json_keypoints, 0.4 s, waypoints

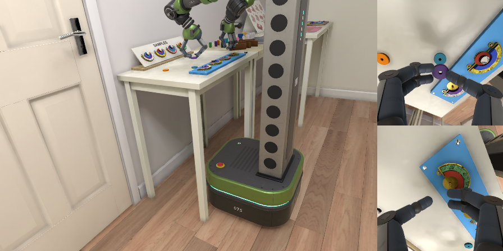R 228 -146 848, 9 -5 -99, -86 50 -11, 25, tips 0 -22 129, 12 20 130, -12 20 131. L 278 124 852, 0 1 -100, -87 -49 0, 19, tips 0 18 129, 12 -18 131, -12 -19 131. Base. Camera -400 1168 1087, 53 -73 -44, -83 -55 -9
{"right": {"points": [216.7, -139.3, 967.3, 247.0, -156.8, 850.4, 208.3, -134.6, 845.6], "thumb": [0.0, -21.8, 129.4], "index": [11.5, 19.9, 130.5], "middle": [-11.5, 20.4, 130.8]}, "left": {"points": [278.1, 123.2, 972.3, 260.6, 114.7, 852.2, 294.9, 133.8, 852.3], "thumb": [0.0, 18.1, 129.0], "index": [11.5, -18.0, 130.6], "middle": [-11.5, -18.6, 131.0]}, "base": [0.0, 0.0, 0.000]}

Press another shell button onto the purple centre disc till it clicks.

{"right": {"points": [401.1, -179.2, 963.1, 422.7, -194.3, 843.8, 385.2, -168.3, 842.4], "thumb": [0.0, -22.3, 129.5], "index": [11.5, 20.3, 130.1], "middle": [-11.5, 21.0, 131.0]}, "left": {"points": [225.2, 2.1, 967.7, 213.9, -3.9, 847.7, 235.3, 8.1, 847.6], "thumb": [0.0, 8.9, 123.8], "index": [11.5, -9.9, 126.8], "middle": [-11.5, -9.5, 126.7]}, "base": [-0.1, 0.0, 0.000]}
